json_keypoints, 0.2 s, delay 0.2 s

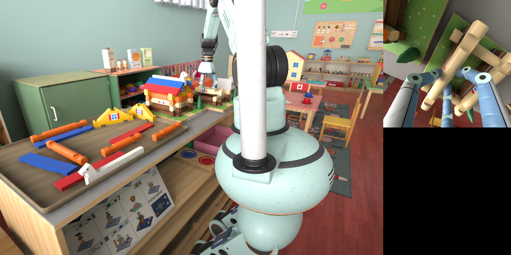R 370 -433 918, 0 3 -100, -3 -100 -3, 29, tips 0 -19 148, 21 13 147, -21 13 146. Base. Camera -201 616 1197, 49 -78 -40, -84 -54 1
{"arm": {"points": [369.2, -437.2, 1037.6, 370.4, -409.0, 918.5, 369.1, -458.0, 916.9], "thumb": [0.0, -18.5, 148.0], "index": [20.6, 13.1, 146.5], "middle": [-21.0, 13.0, 146.5]}, "base": [0.0, 0.0, 0.000]}

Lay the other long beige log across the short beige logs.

{"arm": {"points": [368.2, -434.5, 1032.3, 369.8, -416.3, 912.5, 369.0, -450.5, 912.1], "thumb": [0.0, 10.6, 131.9], "index": [16.8, -7.3, 140.7], "middle": [-17.1, -7.2, 140.6]}, "base": [0.2, 0.0, 0.000]}
